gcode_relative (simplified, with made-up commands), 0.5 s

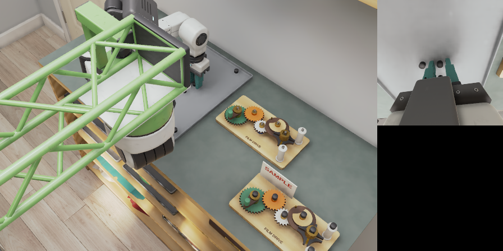R 769 271 842, 0 0 -100, 5 -100 0, 27. Base. Camera 50 -431 1916, 42 43 -80, 70 -71 -2

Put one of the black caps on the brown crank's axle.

G91 G1 X0.4 Y-0.1 Z-0.8 A0.0 B0.0 C0.0 S0.4
